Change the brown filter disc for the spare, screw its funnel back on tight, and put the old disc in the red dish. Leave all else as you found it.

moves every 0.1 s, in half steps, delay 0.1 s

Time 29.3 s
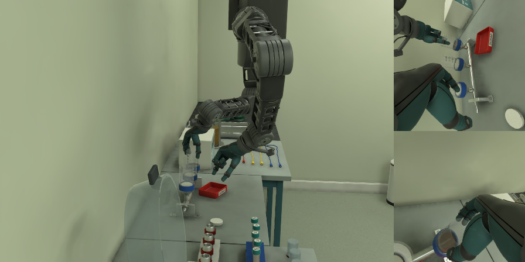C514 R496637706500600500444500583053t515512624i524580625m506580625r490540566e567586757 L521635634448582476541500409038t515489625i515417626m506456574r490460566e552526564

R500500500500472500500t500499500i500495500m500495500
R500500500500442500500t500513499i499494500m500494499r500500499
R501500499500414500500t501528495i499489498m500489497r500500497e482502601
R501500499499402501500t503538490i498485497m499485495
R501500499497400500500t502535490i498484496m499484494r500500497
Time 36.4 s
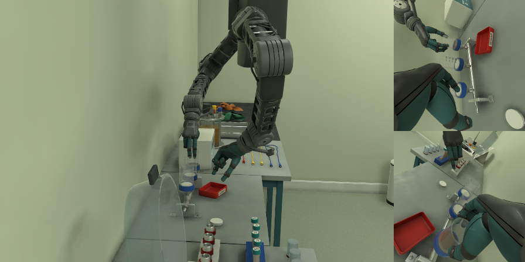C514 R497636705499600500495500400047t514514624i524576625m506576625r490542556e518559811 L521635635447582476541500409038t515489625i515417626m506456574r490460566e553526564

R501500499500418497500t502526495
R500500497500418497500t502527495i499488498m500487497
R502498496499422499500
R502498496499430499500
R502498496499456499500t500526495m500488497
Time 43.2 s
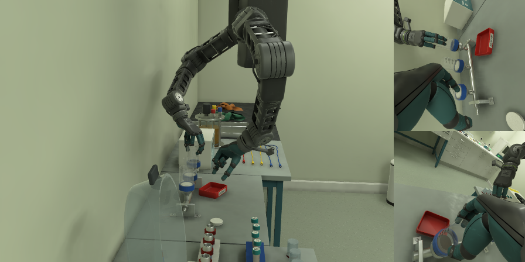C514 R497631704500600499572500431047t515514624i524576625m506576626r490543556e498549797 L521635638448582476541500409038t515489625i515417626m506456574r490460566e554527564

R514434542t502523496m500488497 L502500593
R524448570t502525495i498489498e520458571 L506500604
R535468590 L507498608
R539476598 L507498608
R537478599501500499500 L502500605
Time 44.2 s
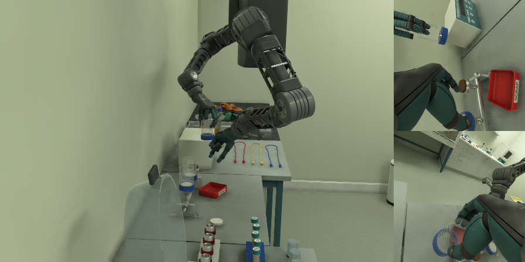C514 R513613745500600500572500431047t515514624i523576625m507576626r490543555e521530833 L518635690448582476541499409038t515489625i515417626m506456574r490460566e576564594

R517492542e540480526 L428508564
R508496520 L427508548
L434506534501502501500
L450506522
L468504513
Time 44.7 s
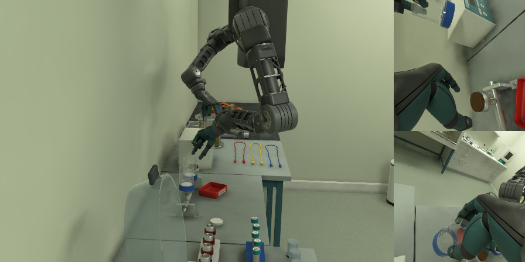C514 R516611752500600500572500431047t515514624i523576625m507576626r490543555e530525839 L500637704447581476541500409038t515489625i515417626m506456574r490460566e567577610

L486502508
hold
hold
hold
hold
L500518497
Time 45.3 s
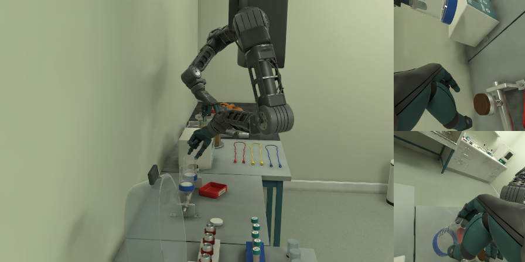C514 R516611752500600500572500431047t515514624i523576625m507576626r490543555e530526839 L497638706447581477540500409038t515489625i515417626m506456574r490460566e565579612

L502536496
L502546496
L501544499
L500536500
L500524500
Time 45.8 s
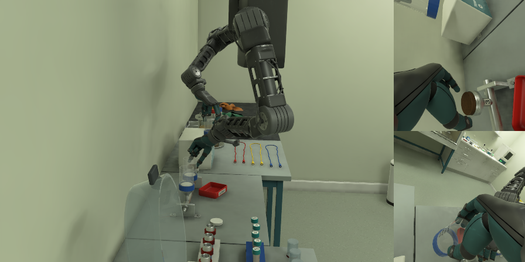C514 R516611752500600500572500431047t515514624i523576625m507576626r490543555e530526839 L498647705447581477540500409038t515489625i515417626m506456574r490460566e565579614

L500512500
hold
hold
Lt500494500i500506500
Lt500497500i500503500
Lt501485498i501514498m500500498r500500498
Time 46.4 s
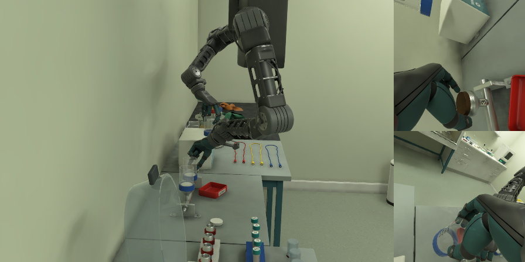C514 R516611752500600500572500431047t515514624i523576625m507576626r490543555e530526839 L498650705447581477540500409033t515487625i515420626m506456574r490460566e565580615

Lt500496500i500505500m500500499r500500499
Lt499497500i499504500m500500501
Lt500490498i501511498m500500499
Lt502476494i503524494m500500497r500500497
Lt503468490i504531490
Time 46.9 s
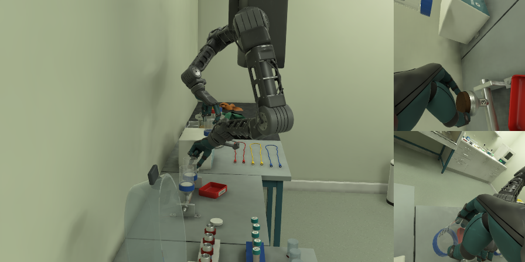C514 R516611752500600500572500431047t515514624i523576625m507576626r490543555e530526839 L498649705447581477540500409024t515481624i515426625m506456573r490460565e565580615

Lt502472492i503528491m500500497r500500497
Li503527492m500500497r500500497
Lt502476494i503524494m500500497
Lt502480495i503520495m500500497r500499497
Lt501484497i502517497m500500497r500499497
L500498500t501489498i502512498m500500497
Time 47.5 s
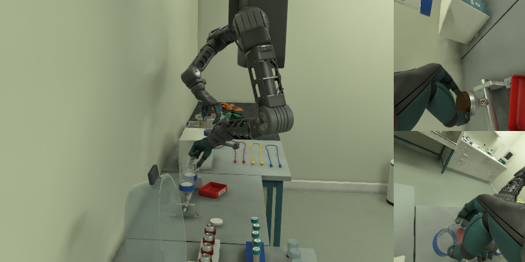C514 R516611752500600500572500431047t515514624i523576625m507576626r490543555e530526839 L498650705447581477540500409023t515480624i515427625m506456567r490459560e565580615

L501484499t500490498i501511498m500500497r500499498
L504472499500502500500t500491499i501509499m500499498
L523470495501514499500i501510499r500499499
L543476490500526500500t501488498i501512498m500499499r500499499
L556486486500532500500
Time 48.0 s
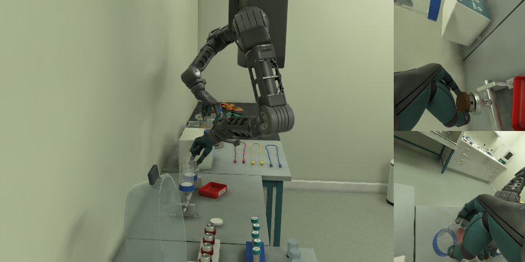C514 R516611752500600500572500431047t515514624i523576625m507576626r490543555e530526839 L500645705446582479537500407025t515481624i515426626m506456563r490458556e565578611

L560496488500536500500t501490498i501510498
L556504486500538500500t501491498i501509498
L549510485500538500500t501492499i501508499
L540516485500538500500t501489498i501510498
L532524484500538500500t501485497i502514497
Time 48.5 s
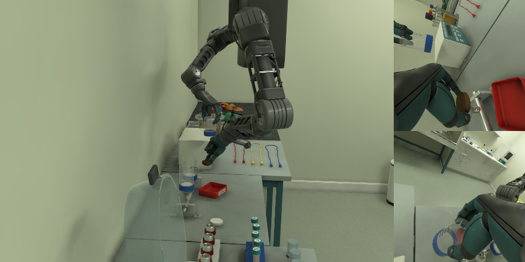C514 R516611752500600500572500431047t515514624i523576625m507576626r490543555e530526839 L514644702442581497505500400026t515481624i515427625m506455563r490457556e560572597

L522534482500536500500
L511542482500536497500t501485497i502515497
L503544483500534497500t501484497
L495542483500528500500i501516497
L496534487500522500500
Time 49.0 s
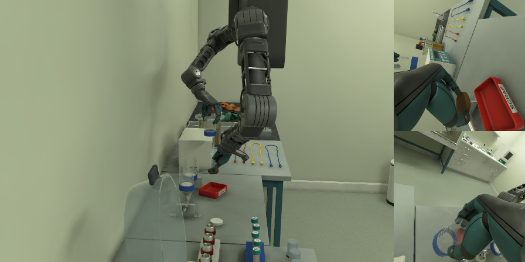C514 R516611752500600500572500431047t515514624i523576625m507576626r490543555e530526839 L519653698445582516472500404025t515481624i516427625m506455563r490457556e546568590

Rt503525495m499487496 L496526493501516499500
L496514496500510500500t501485498i502514497
Lt501487498i502513497
L501500499499500499500t501488498i502512498
Rt501526494 Lt501489498i501510498
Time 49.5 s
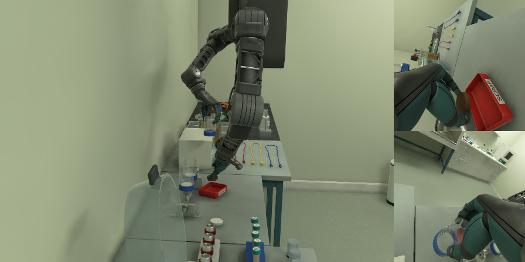C514 R516611752500600500572500431046t516514624i523576625m506576625r490543555e530526839 L519659697447581523460500409025t515481624i515427625m506455563r490457556e538567590

Ri499488498
L500502500t501490498i501510498
L500514506t501489498
L498530510500498500500t501487498i501512498
Rt500525495 L500542508t501485497i501514497
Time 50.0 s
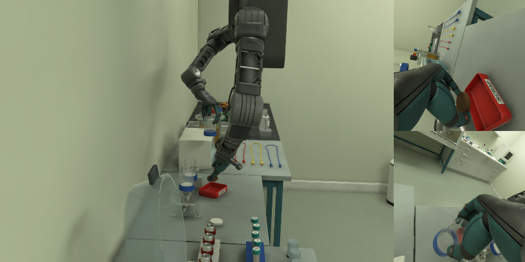C514 R516611752500600500572500431046t516515624i523576625m506576625r490543555e530526839 L518660697447582523460500408025t515481624i515427625m506455563r490457556e538568591

L501548504500498500500
L500546503
L500538503t501486498
Rt500524496i499489499 L500526500
L500518500
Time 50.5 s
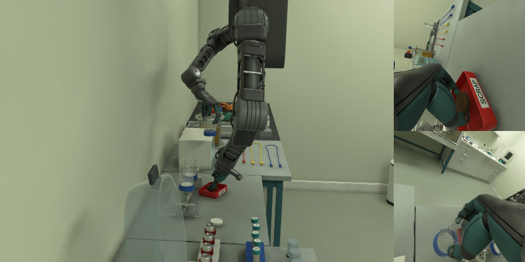C514 R516611752500600500572500431046t516515624i523576625m506576625r490543555e530526839 L518671698447582522461500408025t515481624i515427625m506455563r490457556e543573597

L501510499t500487498i502512498
Lt500488498i502511498
Rt502523496i499490498m501489497 Lt501489498
Rt502522496i499491498
Lt501492499i501508499
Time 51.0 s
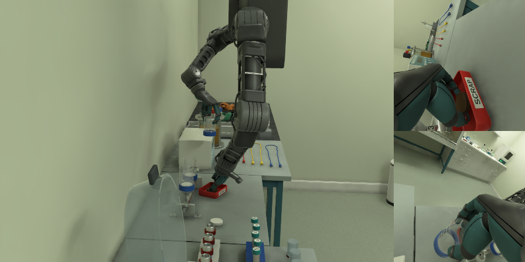C514 R516611752500600500572500431047t515514624i523576626m506576625r490543555e530526839 L518673698447582522461500408025t514481624i515427625m506455563r490457556e544574599

L500502500500498500500t500497500i500503500
Rt501524495i499490498m499488497 Lt500501500i500499500
Rt501525495i499489498 Lt500503500i500497500
Rt502526495 L499498499500502500500t500504500i500495500
Rm500487497 L497478500t501505500i500494500m500501505r500502504
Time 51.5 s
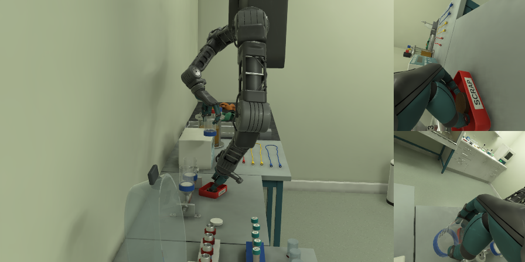C514 R516611752500600500572500431047t515514624i524576625m506576625r490543555e530526839 L518674698447582522462500408028t514483624i515425625m506455563r490457556e545574599

Rm500487496 L497456497500500500500t501503500i500496500m500501506r500501505
L499434484500494500500t501501500m500500506r500501505
L500426467500486500500m500500506r500501505
L499446443500474500500m500500505r500501505
L501474425500464500500r500501504
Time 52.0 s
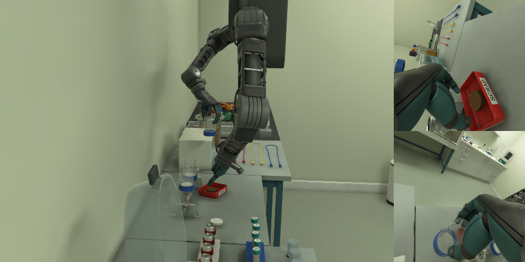C514 R516611752500600500572500431046t515514624i524576625m506576625r490543555e530526839 L518661695446582520466500406035t515487624i515420625m506456570r490459562e544568591

L506492412500460500500m500500502
L503496410500460500500
L501498409500460500500
L502498408499460501500
L503500407497460500500
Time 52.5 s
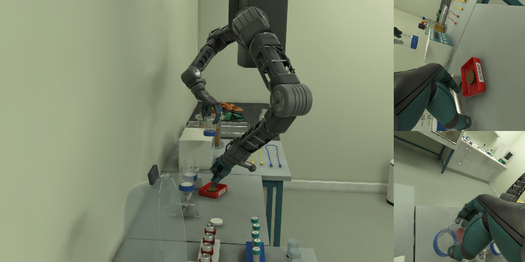C514 R516611752500600500572500431046t515514624i524576625m506576625r490543555e530526839 L518657672443582502499501400034t515487624i515420625m506456574r490460566e575558587

L502500408497460500500
L501504409500460500500
L502508411500460500500
L502512411500460500500
L500514412499460501500
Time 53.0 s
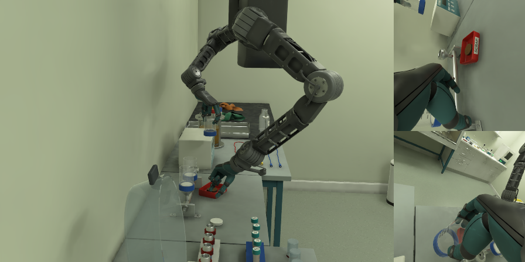C514 R516611752500600500572500431046t515514624i524576625m506576625r490543555e530526839 L518657647447583481534501406034t515487624i515420625m506456574r490460566e601550601

L500516421497464500500
L501516434499468499500e521508555
L498512448500476500500
L500508462500482500500
L499504479
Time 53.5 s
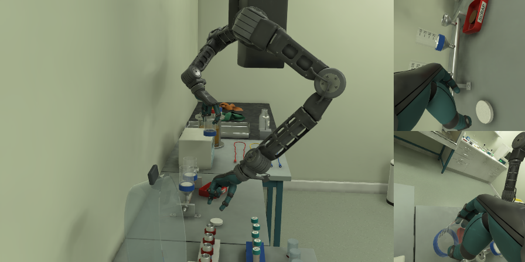C514 R516611752500600500572500431046t515514624i524576625m506576625r490543555e530526839 L518661627456583466560500420034t515487624i515420625m506456574r490460566e609550616

L499502493500496500500
hold
hold
L503512500t500503500i500497500
L503526500
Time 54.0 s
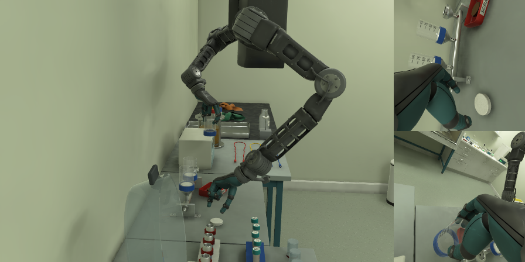C514 R516611752500600500572500431046t515514624i524576625m506576625r490543555e530526839 L518662624457583464564500423034t515487624i515420625m506456574r490460566e609551618

L503536500
L501540501
L503538500
L500532500
L500522500
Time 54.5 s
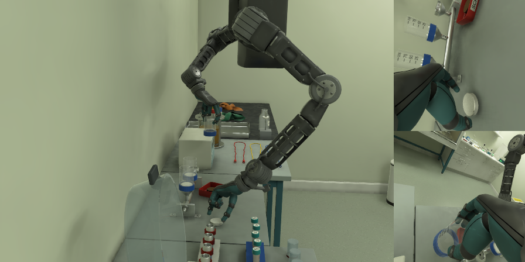C514 R516611752500600500572500431046t515514624i524576625m506576625r490543555e530526839 L519671624457583464564500423038t515490624i515417625m506456574r490460566e606557623

L500516500
hold
hold
hold
Lt500494500i500506500
Lt501496500i501504500
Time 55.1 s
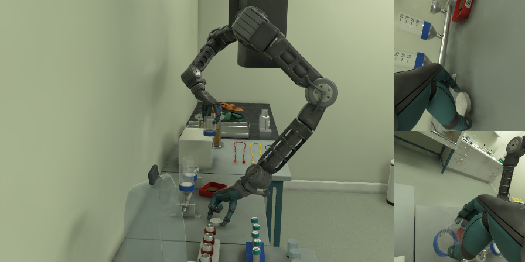C514 R516611752500600500572500431046t515514624i524576625m506576625r490543555e530526839 L519674624457583464564500423038t515490624i515417625m506456574r490460566e605560625

Lt501485498i501514498m500500498r500500498
Lt500496500i500505500m500501500r500500501
Lt500497500i500503500r500500501
Lt500491499i501511499m500500499r500500499
Lt502476495i503524494m500500497r500500497
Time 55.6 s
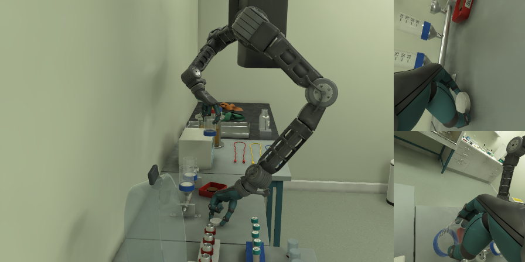C514 R516611752500600500572500431046t515514624i524576625m506576625r490543555e530526839 L519674624457583464564500423026t515482624i515425625m506457574r490460566e605560625

Lt503467490i504532489m500500497r500500497
Lt503470491i504528491m500500497r500500497
Lt502472492i504527492m500500497r500500497
Lt501477494i503523494m500500497r500500497
Lt501481496i502519495m500500497r500500497
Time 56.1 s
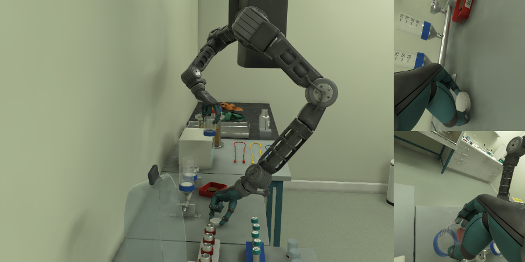C514 R516611752500600500572500431046t515514624i524576625m506576625r490543555e530526839 L519674624457583464564500423023t515480624i515427625m506457569r490460561e605560625

Lt500486497i502515497m500500497r500499497
L500498500t500491499i502510499m500500497r500499497
L500484500t500493499i501508499
L500466500t500493499i501507499m500499498r500499499
L500442506m500499499
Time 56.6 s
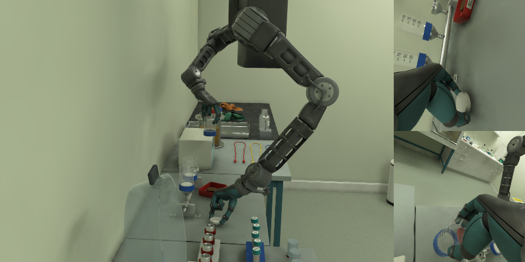C514 R516611752500600500572500431046t515514624i524576625m506576625r490543555e530526839 L519672624457583464564500423025t515481624i515427626m506457565r490459557e605559624

Rt503526495i498488498m500488497 L501426518500502500500t500491499i501508499m500499500
L503432547500504500500t500490498i501510498m500499500r500499500
L504448575499506501500t501489498i501511498
L504462595499508501500m500500499r500499499
L503472601500510500500t501487498i501513497m500500499
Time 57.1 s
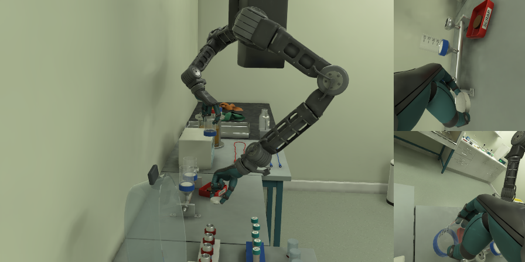C514 R516611752500600500572500431047t516514624i523576625m506576625r490543555e530526839 L520656636456583465562500421025t515481624i515427625m506455564r490457557e612548619

L502476599500510500500
L503476601501508501500
L505476602501508501500t501486498
L503476601501508499500i502513498
L502476599501510499500e493512507
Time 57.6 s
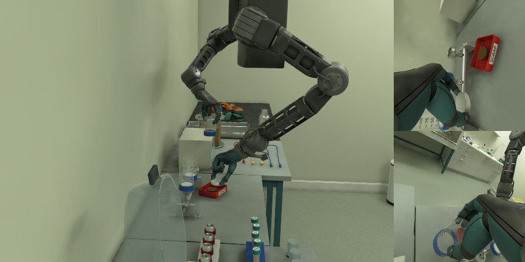C514 R516611752500600500572500431047t516514624i523576625m506576625r490543555e530526839 L521649666453583469555500416025t515481624i515427625m506455563r490457556e614548627

L502476599500510500500t501487498e485520495
L502476599500508500500t501488498i502513498e474532483
L496476599500508500500t500490498i501511498e459548470
L477480593501510501500t501491499i501510498e443564474
Rt501526495 L454486583501512501500t501492499i501509498e430572486
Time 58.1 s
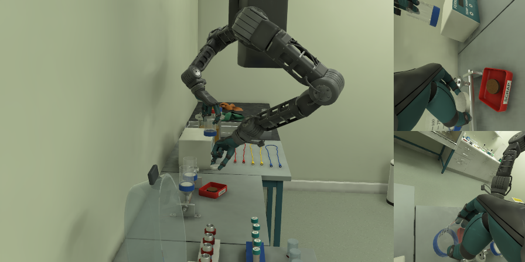C514 R516611752500600500572500431047t516514624i523576625m506576625r490543555e530526839 L521643690451583472549500413025t515481624i515427626m506455563r490457556e609554625

L432492565501510499500e421574494
L420496547501508499500t500490498
L425504531501508499500t501487498i501512498
L438510522t501485497i501514497
L457514513500504500500t501484497i501516497
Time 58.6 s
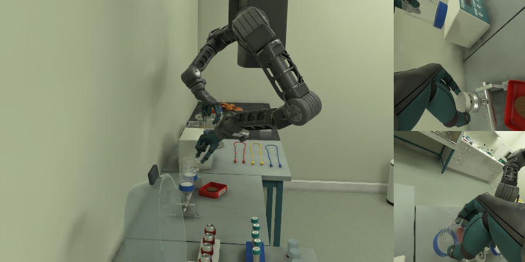C514 R516611752500600500572500431047t516514624i523576625m506576625r490543555e530526839 L503642704449583477541500409025t515481624i516427625m506455563r490457556e590572624

L474516508i501515497
L490512501t501485497
Lt501487497i502513497
L500500500t501488498i502512498
hold
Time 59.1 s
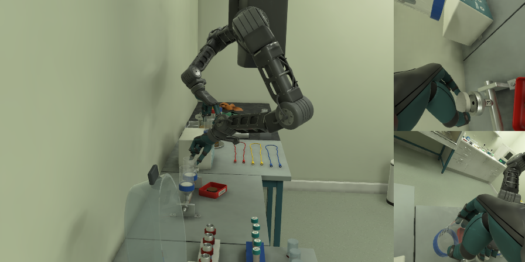C514 R516611752500600500572500431047t516514624i523576625m506576625r490543555e530526839 L498645705449583477540500409025t515481624i515427625m506455563r490457556e583576625

Lt500487498
Rt500526495 L500508500i501513497
L500514500
L499516501
L499512501
L500510500t501486498
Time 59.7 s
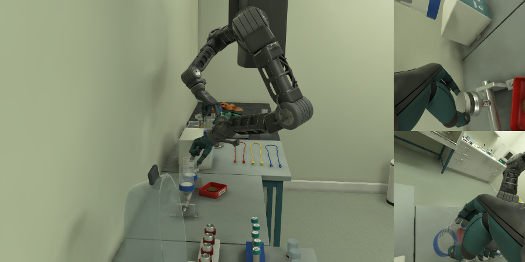C514 R516611752500600500572500431046t514515624i523576625m506576626r490543555e530526839 L498648705449583477540500409025t515481624i515427625m506455563r490457556e583576627

L501508499
Rt502525495i499489498 L501508499e494502497
L500506500t501487498e489504494
L500504500e492502494
Le496502498
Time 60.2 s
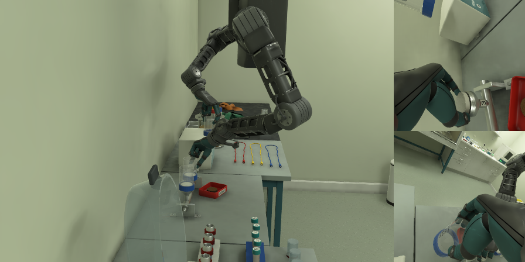C514 R516611752500600500572500431047t514515624i523576625m506576626r490543555e530526839 L498649705448583477540500409025t515481624i515427625m506455563r490457556e582577626

Lt501488498i502512498
L500500500
Lt501491499i501509499
L500500500500498500500t500497500i500503500
Lt500501500i500499500
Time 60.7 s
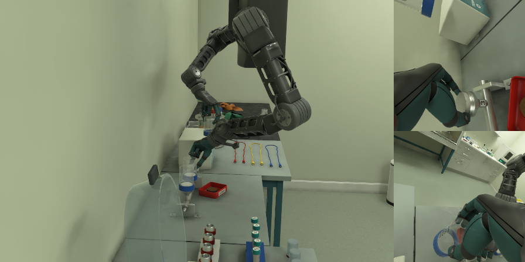C514 R516611752500600500572500431047t514515624i523576625m506576626r490543555e530526839 L498650705449583477540500409026t515482624i515427625m506455563r490457556e582577626

Lt500503500i500497500
L500498500t500505500i500495500
L501480499500502500500t500507500i500492500m500501505r500502504
L506460497t500505500i500494500m500500506r500503506
L524446488t500502500m500500506r500503507
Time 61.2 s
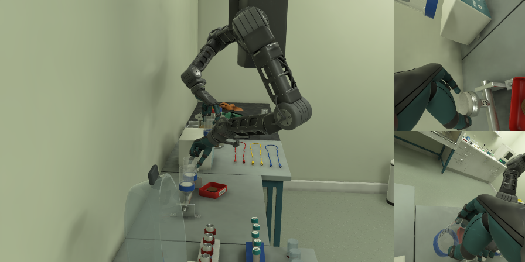C514 R516611752500600500572500431047t514515624i523576625m506576626r490543555e530526839 L498647705448583477540500409036t515488625i515419626m506456566r490458558e582577626

R500500497t503525495 L549442479m500500506r500501506
R495504483 L570446470m500501505
R486508461 L581456463
R475514438 L578464449r500500501
R470516421 L570470435m500500501
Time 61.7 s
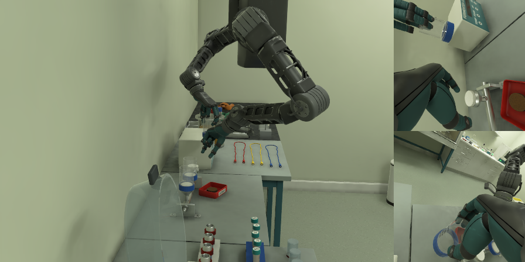C514 R514613747500600500572500431047t515515624i523576625m506576625r490543555e526528837 L514633698449583478540500408037t515489625i515418626m506457574r490460565e594566616

R466520411e425534436 L551480417e521430423
R467520408e426534429 L532492405e478442397
R462520407e435534424 L512502399499500501500e441454383
R462520407e442534420 L500508397e417456384
R465522407e448532417 L494510396499498501500e403452393
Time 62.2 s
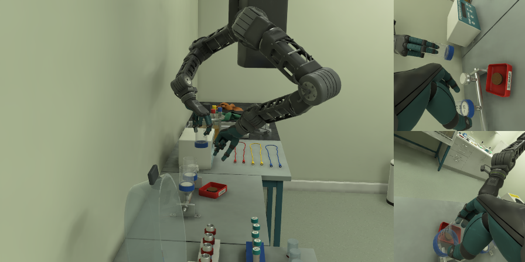C514 R504619721500600500572500431047t515515624i523576625m506576625r490543555e504539816 L523630672448582478540500408037t515489625i515418626m506456574r490460566e589547587

R465524410e456530418 L493512395e396446403
R473536427 L493512395e389440415
R481548450 L492512398e387438431
R491552476 L494510408e401442450
R496546493 L495508418e421450467
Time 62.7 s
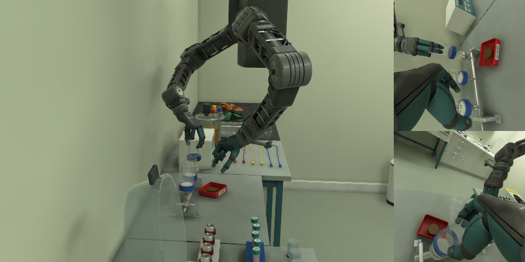C514 R497628704501600500572500431047t515515624i523576625m506576625r490543555e497546800 L521633647448582477540500408037t515489625i515418626m506456574r490460566e566534569

R500536503 L497508435e440462479
R500524503 L496506452
R501516501 L498504474
R500512500
R500508500
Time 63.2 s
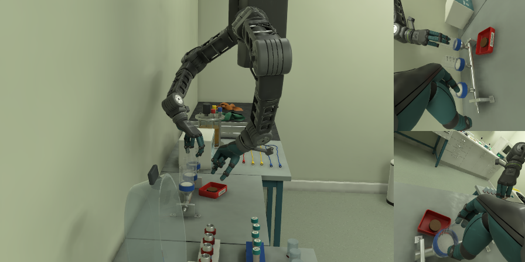C514 R497635704500600500572500431047t515515624i523576625m506576625r490543555e498550797 L520634634448582477540500409037t515489625i515418626m506456574r490460566e552525564

R500508500
hold
hold
R503504497500508500500
R503504497500518500500
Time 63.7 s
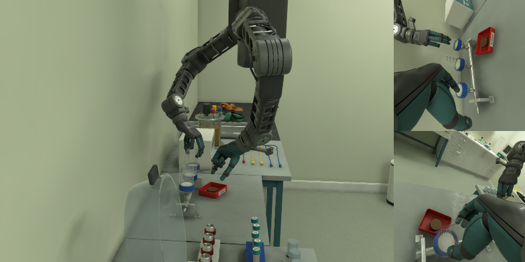C514 R497636705500600500572500431047t516514624i523576625m506576625r490543555e498550796 L520634635448582477541500409037t515489625i515418626m506456574r490460566e552525564

R501504499500538500500
R501504499500558500500
R503504500500572500500e541512550
R503504500500580500500t500526495i499488498
R503504500500584500500
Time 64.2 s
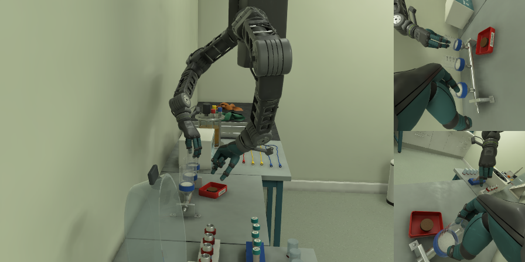C514 R497636705500600500534500406046t515514624i523575625m506576625r490543555e504552804 L520634635448582477541500409037t515489625i515418626m506456574r490460566e552525564

R503504500500586500500
R503504500500586500500
R503504500500590500500
R501504501501596501500t504525495i499490498
R501504501501602501500
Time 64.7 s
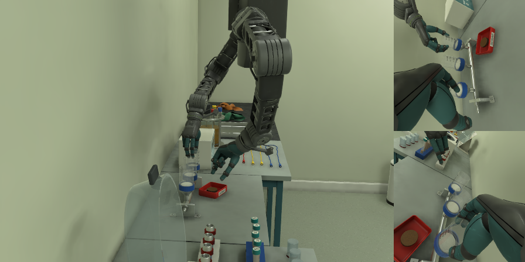C514 R497636705501600500457500410046t512514624i524575625m506576625r490543555e526564812 L520634635448582477541500409037t515489625i515418626m506456574r490460566e552525564

R501504501501608501500
R501504504501612501500
R501504504501612501500t505525495i498489498
R501502504501612501500e579544394
R503502503503612500500
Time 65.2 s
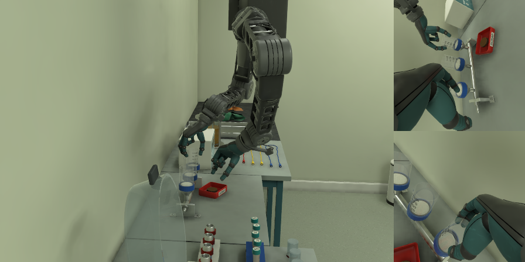C514 R496636705500600499401500484046t515515624i523576625m506577625r490543555e556581796 L520634635448582477541500409037t515489625i515418626m506456574r490460566e552525564

R501502501501612499500
R501502501501610499500e536514371
R501502501503600500500
R501502501503586500500
R501500501501558499500
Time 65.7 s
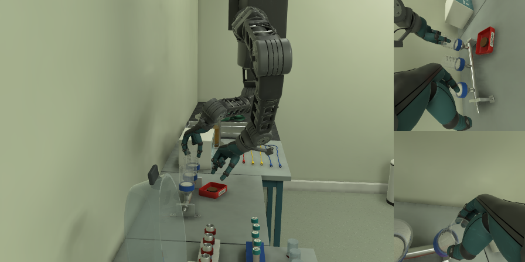C514 R497636706500600500430500571046t516515624i523576625m506576625r490543555e567587765 L520634635448582477541500409037t515489625i515418626m506456574r490460566e552525564

R501500501500528500500
hold
hold
Rt500524495
R501500501501498499500t500512499i499494499m500494499
R501500501501494499500t500499500i500501500m500501500
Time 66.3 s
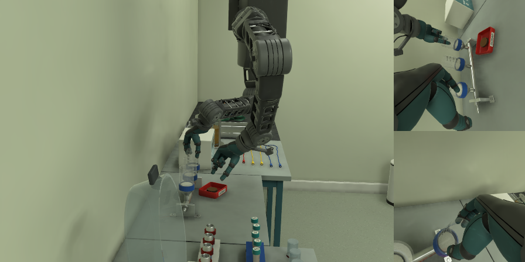C514 R497636706500600500445500583047t516515624i523576625m506576625r490543555e568586756 L520634635448582477541500409037t515489625i515418626m506456574r490460566e552525564

R501500501500482500500t500498500i500502500m500502500
R500500500500464500500t500496500i500504500m500504500e493504545
R500500500500436500500t499496500i500505500m500506500r500499503
R499500499497414500500t498498500i500504500m500504500r500499505
R503502500497402500500t499500500r500499505e474492617
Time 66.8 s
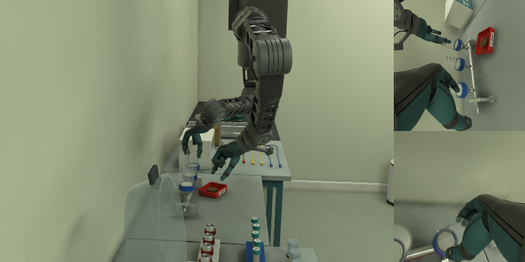C514 R497636706500600501424500565056t517510625i523581625m506581626r490543556e567587765 L520634635448582477541500409037t515489625i515418626m506456574r490460566e552525564

R501500499499400501500t499501500r500499506
R500500500500400500500r500499505
R501500499499400499500r500499504e438468607
R499500499497400500500
R497498500497400500500i500499500
